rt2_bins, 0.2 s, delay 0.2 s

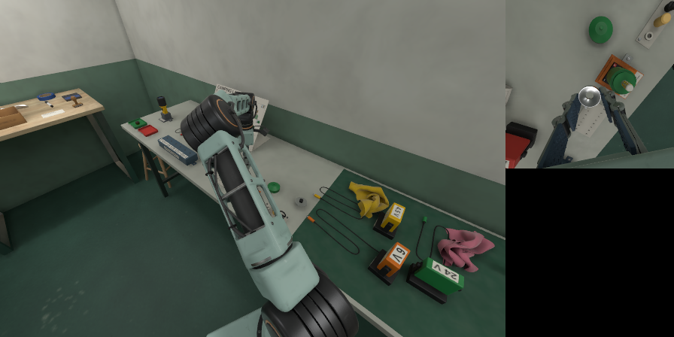R 640 -128 128, 2 -1 -100, -95 30 -2, 40. Base. Camera -2 103 691, 69 -28 -66, -38 -92 0

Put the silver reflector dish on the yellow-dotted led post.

0 107 135 128 130 129 125 190 128 128 128
